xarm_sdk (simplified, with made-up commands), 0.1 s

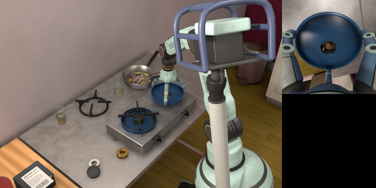R 301 -243 109, -1 -1 -100, 29 -96 0, 142, tips 0 -91 141, 78 45 141, -80 45 141. Base. Camera -163 1000 1137, 35 -71 -62, -90 -44 -1
arm.set_servo_cartesian([300.9, -243.2, 109.4, 179.7, 0.6, 17.0])
arm.set_gripper_position(850)
arm.move_thumb(0.0, -91.0, 140.8)
arm.move_index(77.7, 44.6, 141.5)
arm.move_middle(-79.8, 45.4, 140.6)
base.move(0.0, 0.0, 0.0)

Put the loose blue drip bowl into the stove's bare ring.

arm.set_servo_cartesian([300.1, -244.2, 100.3, 179.7, 0.7, 17.0])
arm.move_thumb(-1.0, -74.0, 146.8)
arm.move_index(58.7, 34.3, 148.6)
arm.move_middle(-58.9, 32.4, 148.6)
